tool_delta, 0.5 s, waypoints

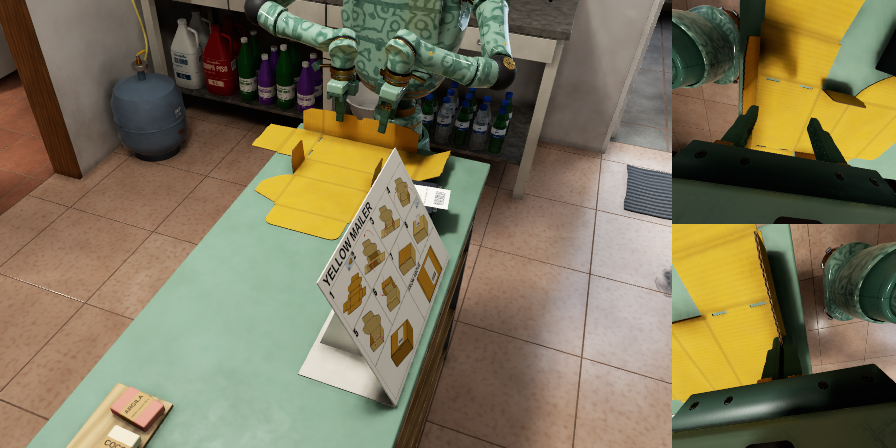R 23 879 1508, -2 100 -5, 36 5 93, 3. L 144 828 1394, -14 99 2, -36 -3 -93, 69. Base. Camera 950, 1 65 76, 100 -1 0

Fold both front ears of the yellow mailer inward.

R500501501500500501498 L557397495498514500491 B500500500
